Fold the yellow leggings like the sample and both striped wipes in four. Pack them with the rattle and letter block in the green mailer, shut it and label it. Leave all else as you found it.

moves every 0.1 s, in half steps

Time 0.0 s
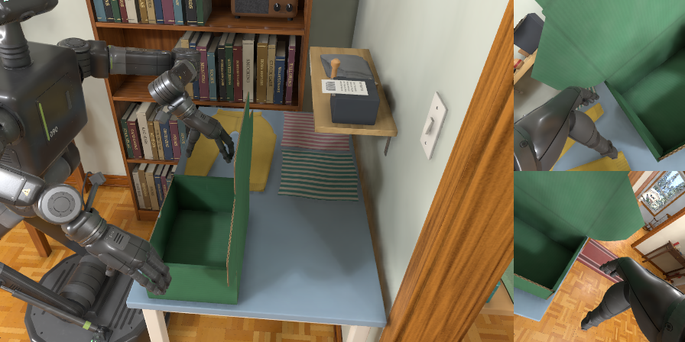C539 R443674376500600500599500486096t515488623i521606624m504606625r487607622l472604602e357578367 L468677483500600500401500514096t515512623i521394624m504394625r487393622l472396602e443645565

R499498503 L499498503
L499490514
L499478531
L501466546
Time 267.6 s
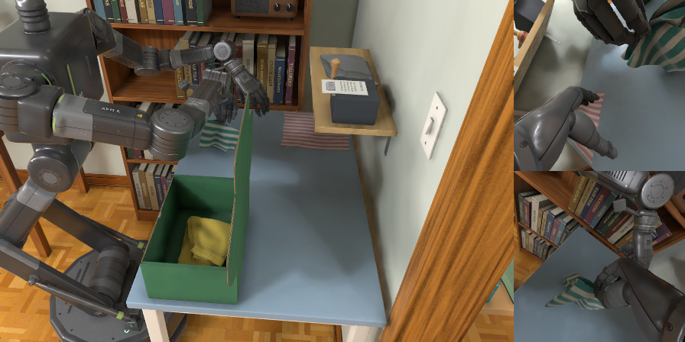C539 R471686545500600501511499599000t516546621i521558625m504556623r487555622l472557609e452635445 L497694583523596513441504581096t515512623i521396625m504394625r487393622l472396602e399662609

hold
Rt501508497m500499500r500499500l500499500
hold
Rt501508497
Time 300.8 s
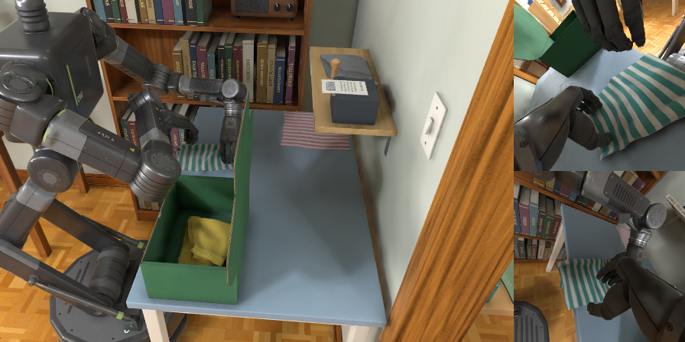C539 R438696526500600500568500573050t515515625i521579625m504579625r488580622l472582609e443654431 L477716537501600499508501600054t515488624i521419625m504419625r487418622l473416610e412672590

hold
Lm499499500
hold
Lt499500500
hold
R501498497500504500500 L502502499
R506500494500510500500 L506502499t499499500i500499500
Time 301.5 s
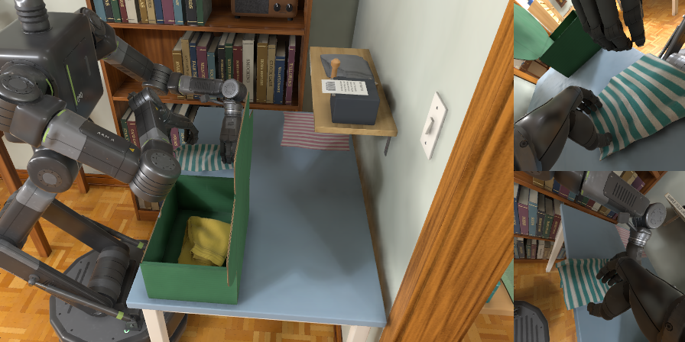C539 R438696526500600500570500572050t515515625i521579625m504579625r488580622l472582609e443654431 L477716537501600499508501600054t515488624i521419625m504419625r487418622l473416610e412672590

R510500494500516500500 L511502499m500499500
R512502493500518500500 L512502498
R511502491500518500500e500502504 L514502497
R511502491500516500500 L519502496
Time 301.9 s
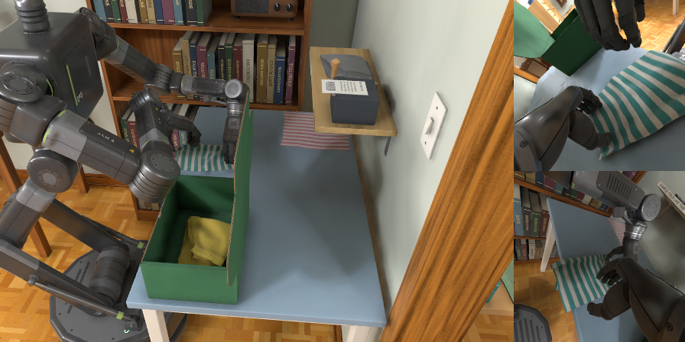C539 R440697524500600500578500563050t515515625i521579625m504579625r488580622l472582609e443655432 L480716537501600499508501600054t515488624i521418625m504418625r487418622l473416610e414671589

R511500491500516500500 L520502495
R511500491500516500500 L523502496
R511502491500518500500 L523502496
R511502491500518500500 L523502496
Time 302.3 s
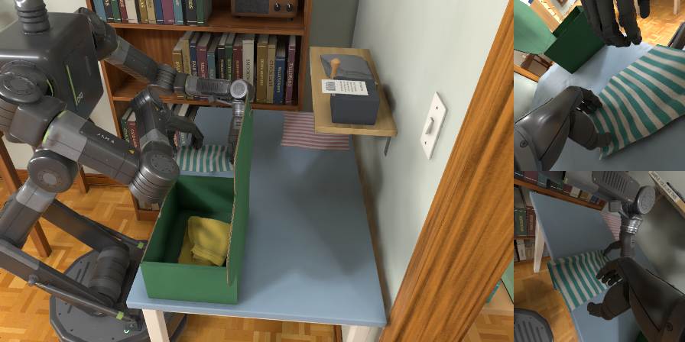C539 R443698523499600500584501554050t515515625i521579625m504579625r488580622l472582609e442656433 L484716537501600499508501600054t515487624i521418625m504418625r487418622l473416610e417670587

R511502491500518500500 L523502496
R511500491499516498500 L523502496m500500501
R509500492499516498500 L523502496i500500501
R510502494500516500500 L523502496
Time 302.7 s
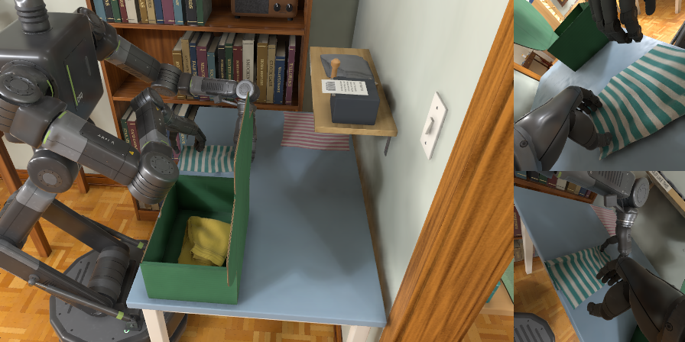C539 R445698522500600500589500545050t515515625i521579625m504579625r488580622l472582609e441658434 L488716536501600499508501600054t515487624i521418625m504419625r487418622l473416610e421669584

R511502491500518500500 L521502497
R511502491500518500500 L521502497t499501501i499501500
R509500492502514499500 L519502496
hold
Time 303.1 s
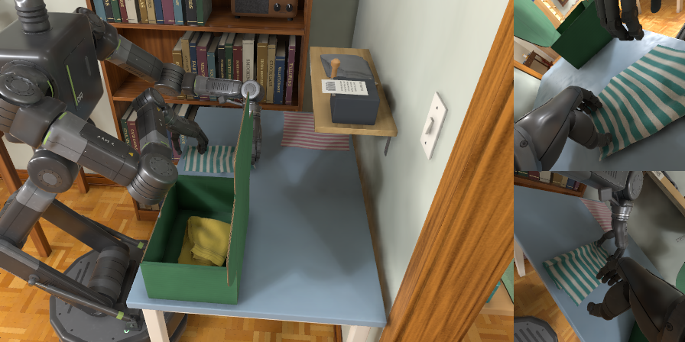C539 R447699521500600500594500535050t515515625i521579625m504579625r488580622l472582609e440659435 L493716536501600499508501600054t515488625i520419626m504419626r487418622l473416610e425667581

Li500500499
Lt499500499
Lt500498499i501502499m500501499r500504500l500503500
Re504492502 Lt500493499i500504500m500503499r500506500l500506500
Re514478504 Lt501491499i500505500m500504499r500506500l500506500
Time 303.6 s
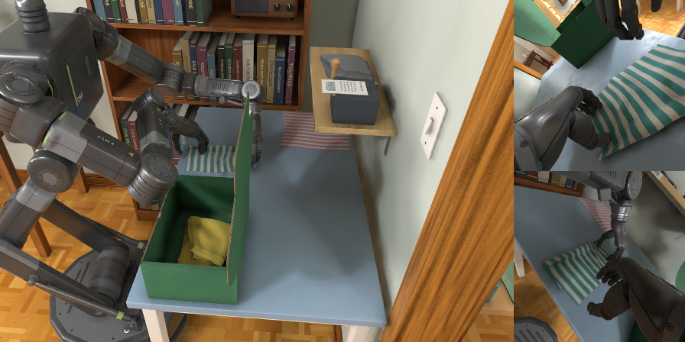C539 R447699521500600500594500534050t515515625i521579625m504579625r488580622l472582609e440659434 L493716536501600499508501600052t515487624i521421625m504420625r487422622l473420610e425667581

Re524462505 Lt501494500m500503500r500504500l500505500
Re525460504 Lt500497500m500503500r500504500l500504500
R499498498500500500500 Lt500499500r500504500l500504500
Li500502500m500502500
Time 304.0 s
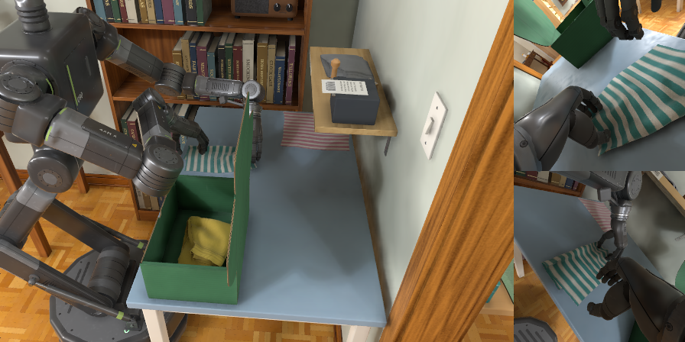C539 R448699521500600500594500534050t515515625i521579625m504579625r488580622l472582609e444653435 L493716536501600499508501600044t515482624i521424625m504423625r487427622l473425610e425667581

Lt500500501r500502500l500502500
Lr500502500
Lm500501500l500501500
Lt500499499i500501500m500502500r500502500l500502500
R500502500500502500500
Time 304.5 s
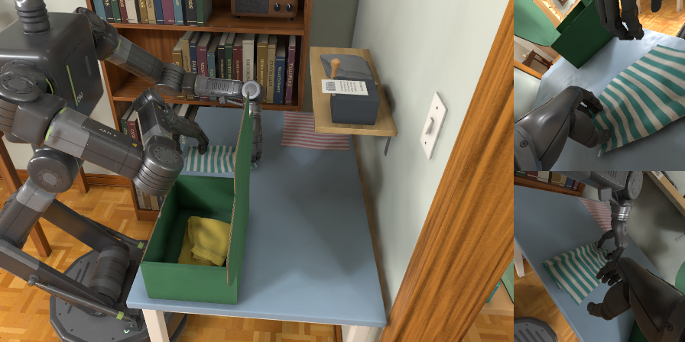C539 R448699521500600500594500534050t515515625i521579625m504579625r488580622l472582609e444653435 L493716536501600500508500600041t515482624i521426625m504426625r487431622l472429610e425667581

R503512501500504500500
R505522504500508500500 Lt500499500r500501500
R506528503501510497500
R506530503501510497500
